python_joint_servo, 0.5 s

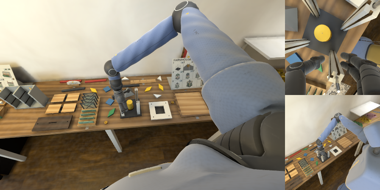R joints 94 25 -124 107 -59 -2 -16, 663 -99 122, -6 0 -100, -99 -9 6, 46, tips 0 -35 176, 15 33 178, -15 35 178. Torso joints 883. Base. Camera 129 -36 894, 58 -26 -77, -40 -91 0
arm.servo_j([1.649, 0.442, -2.160, 1.861, -1.031, -0.029, -0.282])
arm.gripper.move(0.046)
arm.move_thumb(0.000, -0.035, 0.176)
arm.move_index(0.015, 0.033, 0.178)
arm.move_middle(-0.015, 0.035, 0.178)
torso.move(0.883)
base.move(0.000, 0.000, 0.000)

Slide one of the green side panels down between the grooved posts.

arm.servo_j([1.755, 0.467, -2.120, 1.933, -1.092, 0.051, -0.238])
arm.move_index(0.015, 0.034, 0.178)
arm.move_middle(-0.015, 0.034, 0.178)
